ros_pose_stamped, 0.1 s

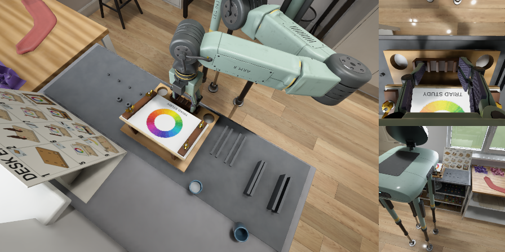R 542 -4 847, 0 0 -100, -4 100 0, 70. Base. Camera 807 169 1375, -34 -18 -92, -57 82 5
pose: {position: {x: 0.5423, y: -0.0035, z: 0.8467}, orientation: {x: -0.020, y: 1.000, z: 0.000, w: 0.000}}
gripper: {position: 0.0700}
base: {forward: 0.0000, left: 0.0000, turn_left: 0.000}

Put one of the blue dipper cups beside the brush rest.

pose: {position: {x: 0.5431, y: -0.0023, z: 0.8714}, orientation: {x: -0.042, y: 0.999, z: 0.000, w: 0.001}}
gripper: {position: 0.0520}
